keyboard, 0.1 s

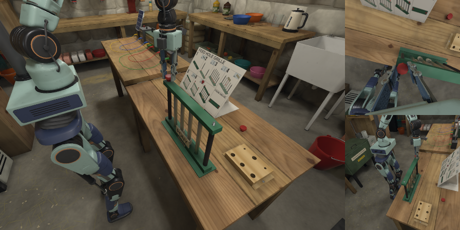R -20 329 658, 0 100 0, 84 0 -55, 34. Base. Camera 621, -1 65 76, 100 1 0

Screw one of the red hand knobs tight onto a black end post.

> d1 e11 x34
